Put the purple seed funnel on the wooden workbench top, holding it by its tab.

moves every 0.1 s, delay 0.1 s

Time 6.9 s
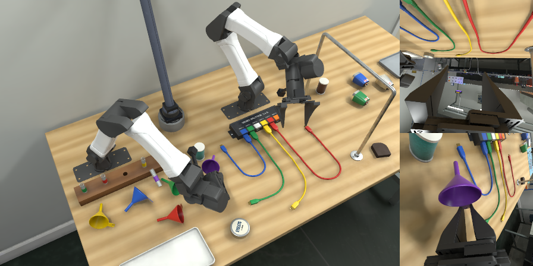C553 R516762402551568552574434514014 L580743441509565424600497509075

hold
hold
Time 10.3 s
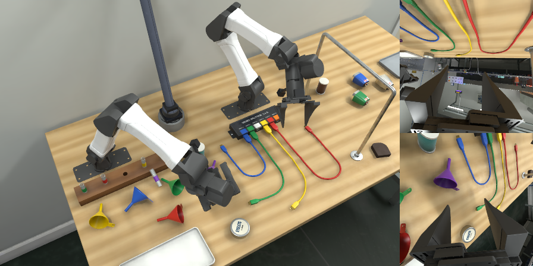C553 R513748393541581542581447524075 L580743441509565424600497509075

hold
hold
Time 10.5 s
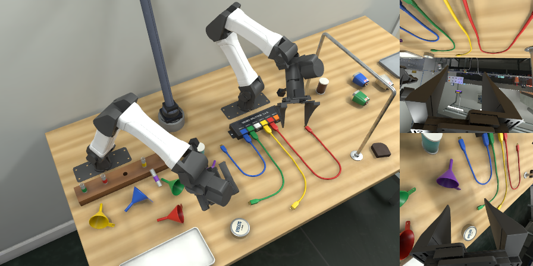C553 R512748393540582542582448524075 L580743441509565424600497509075

R486498500498499502492
R473502506498497506484
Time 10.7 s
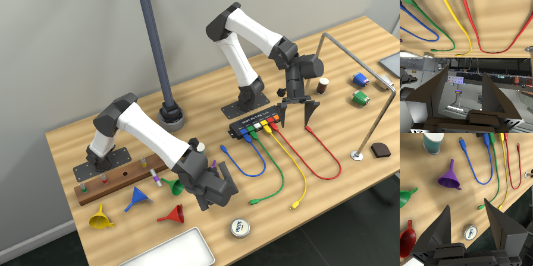C553 R511748393539582542583449524071 L580743441509565424600497509075

R454501511496494510500
R433498516493491514491
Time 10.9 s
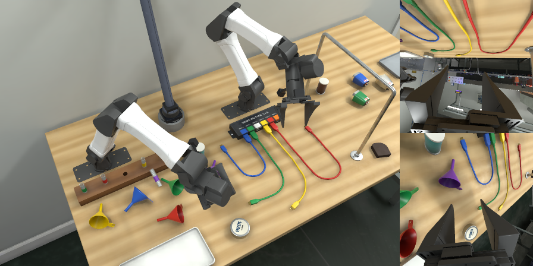C553 R510748393538582542583449524059 L580743441509565424600497509075

R417494521488486519500
R408490521484481523492
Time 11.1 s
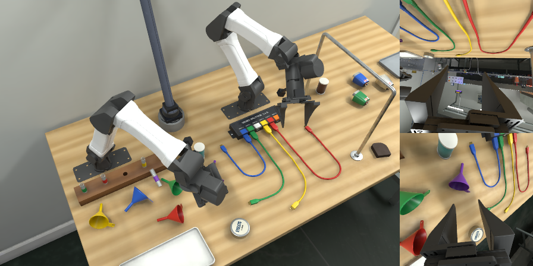C553 R501749396530586541585456528050 L580743441509565424600497509075

R405491520480478526500
R404497518478476529492
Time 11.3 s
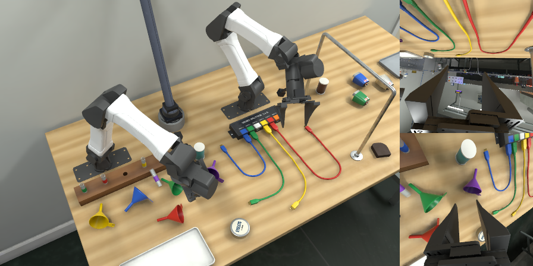C553 R493748398524589538586462534042 L580743441509565424600497509075

R407507518479475530500
R413514517480477528500
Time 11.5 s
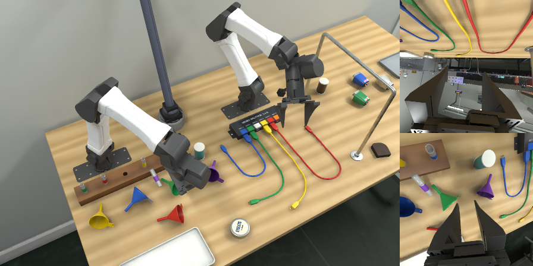C553 R480747401508595530585478548034 L580743441509565424600497509075

R429520512482481521500
R447523507486486513500
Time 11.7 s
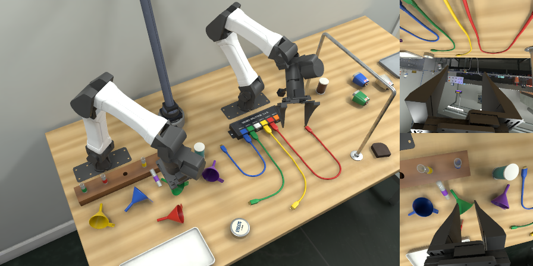C553 R469750405493597524582492556034 L580743441509565424600497509075

R463522503
R476519500493495502500
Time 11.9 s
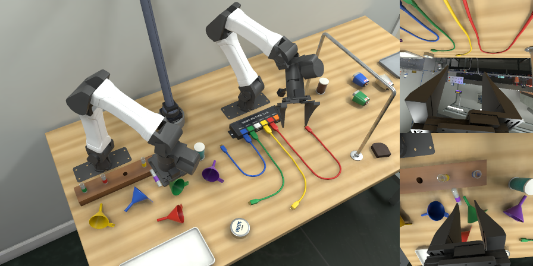C553 R462753406486597519579499561034 L580743441509565424600497509075

R487514498495497500500
hold
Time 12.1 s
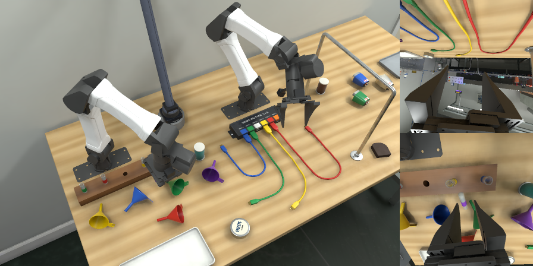C553 R460755406484597518579501561034 L580743441509565424600497509075

R499505497
hold
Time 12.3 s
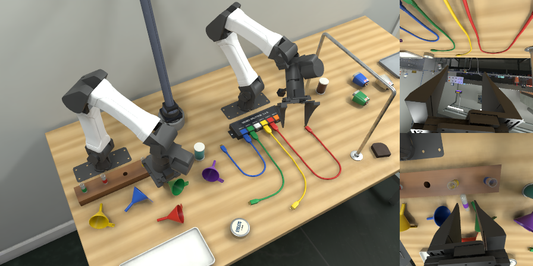C553 R459756406484597517579502562034 L580743441509565424600497509075

hold
hold
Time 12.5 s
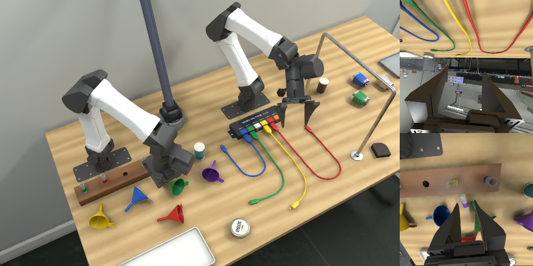C553 R459756406485597517579502562034 L580743441509565424600497509075

hold
R499504496498498498496
R500509494498499497500
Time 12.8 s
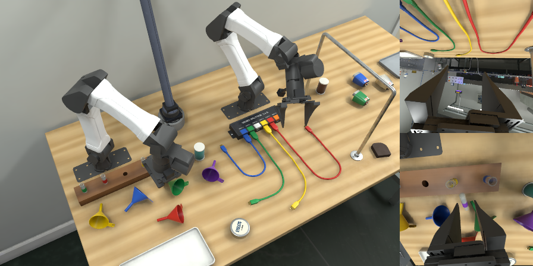C553 R459756406485597516579502562032 L580743441509565424600497509075

R499516493
R497523493499500497500
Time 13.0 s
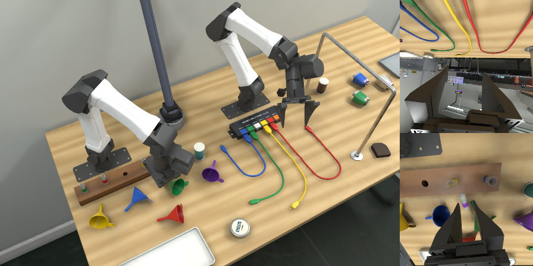C553 R460757406485598516579502562030 L580743441509565424600497509075

R496526494499501498500
R495526496500501499500
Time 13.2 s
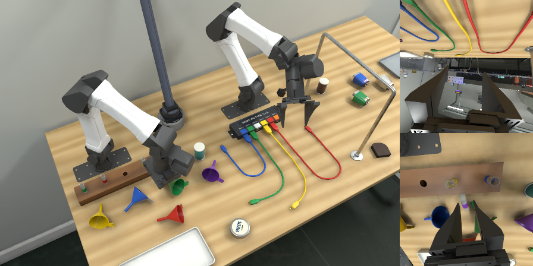C553 R459759405486598516579501561030 L580743441509565424600497509075

R496523497500501500500
R496519499501500501500
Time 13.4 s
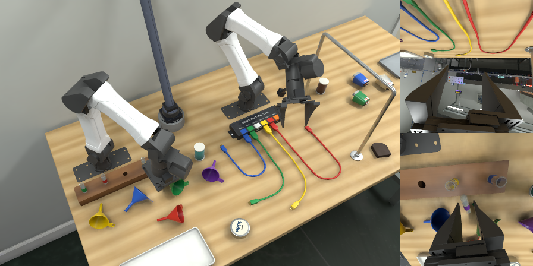C553 R458762405486598516580501561030 L580743441509565424600497509075

hold
hold
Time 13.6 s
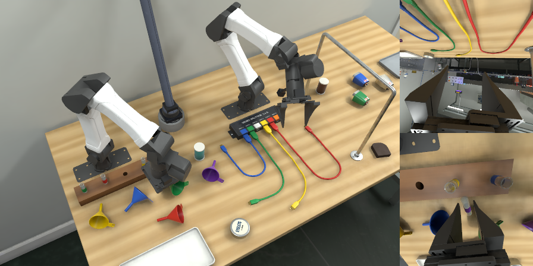C553 R458764405486598517580501560030 L580743441509565424600497509075

hold
R498506499501499501497
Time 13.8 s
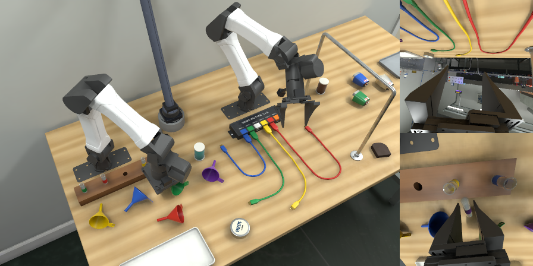C553 R458765405486598517580501560030 L580743441509565424600497509075

hold
R497505500501499501497
